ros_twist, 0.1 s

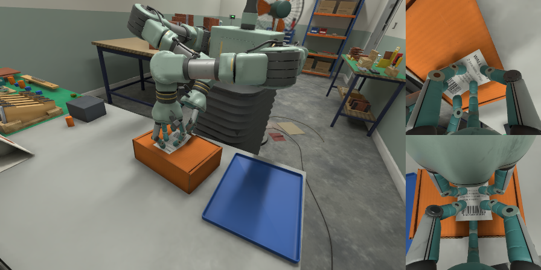R 463 24 114, 64 1 -77, -40 -85 -34, 33, tips 0 -23 147, 20 12 146, -24 14 146. L 524 26 100, 0 0 -100, 100 2 0, 31, tips 0 23 146, 21 -12 147, -20 -11 146. Base. Camera 888 412 476, -69 -47 -55, -60 79 8

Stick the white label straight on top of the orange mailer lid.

right_twist: {linear: {x: -0.070, y: -0.002, z: 0.021}, angular: {x: 0.08, y: 0.26, z: -0.01}}
right_gripper: {position: 0.038}
right_thumb: {thumb_x: 0.000, thumb_y: 0.000, thumb_z: 0.000}
right_index: {index_x: 0.000, index_y: 0.000, index_z: 0.000}
right_middle: {middle_x: 0.000, middle_y: 0.000, middle_z: 0.000}
left_twist: {linear: {x: 0.000, y: 0.000, z: 0.000}, angular: {x: 0.00, y: 0.00, z: 0.00}}
left_gripper: {position: 0.032}
left_thumb: {thumb_x: 0.000, thumb_y: 0.000, thumb_z: 0.000}
left_index: {index_x: 0.000, index_y: 0.000, index_z: 0.000}
left_middle: {middle_x: -0.010, middle_y: -0.005, middle_z: -0.003}
cmd_vel: {linear: {x: 0.000, y: 0.000}, angular: {z: 0.00}}
